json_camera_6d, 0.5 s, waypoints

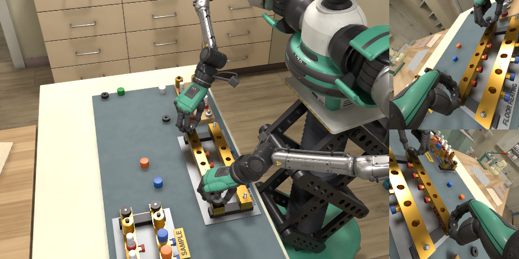R -8 -9 1359, 1 76 65, -72 46 -52, 17, tips 11 31 124, 24 61 124, 7 66 125, -10 42 56, -22 41 51. L 61 179 1138, 1 76 65, 93 22 -28, 18, tips 16 -31 124, 24 -63 125, 6 -65 125, -10 -42 56, -22 -42 51. Base. Camera 945, 0 -76 -65
{"right": {"position": [-0.008, -0.009, 1.359], "rotation": [0.698, 0.464, -0.545, -0.716, 0.462, -0.524], "gripper": 0.017, "thumb": [0.011, 0.031, 0.124], "index": [0.024, 0.061, 0.124], "middle": [0.007, 0.066, 0.125], "ring": [-0.010, 0.042, 0.056], "little": [-0.022, 0.041, 0.051]}, "left": {"position": [0.061, 0.179, 1.138], "rotation": [0.356, -0.609, 0.709, 0.935, 0.224, -0.276], "gripper": 0.018, "thumb": [0.016, -0.031, 0.124], "index": [0.024, -0.063, 0.125], "middle": [0.006, -0.065, 0.125], "ring": [-0.010, -0.042, 0.056], "little": [-0.022, -0.042, 0.051]}, "base": [0.000, 0.000, 0.000]}

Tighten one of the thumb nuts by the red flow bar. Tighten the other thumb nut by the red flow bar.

{"right": {"position": [-0.010, -0.009, 1.358], "rotation": [0.091, 0.653, -0.752, -0.996, 0.065, -0.065], "gripper": 0.001, "thumb": [0.024, 0.056, 0.114], "index": [0.022, 0.051, 0.121], "middle": [0.005, 0.051, 0.118], "ring": [-0.011, 0.043, 0.055], "little": [-0.022, 0.041, 0.051]}, "left": {"position": [0.059, 0.179, 1.137], "rotation": [0.913, -0.268, 0.307, 0.408, 0.594, -0.694], "gripper": 0.003, "thumb": [0.015, -0.055, 0.114], "index": [0.022, -0.050, 0.120], "middle": [0.006, -0.054, 0.120], "ring": [-0.010, -0.043, 0.056], "little": [-0.021, -0.042, 0.051]}, "base": [0.000, 0.000, 0.000]}
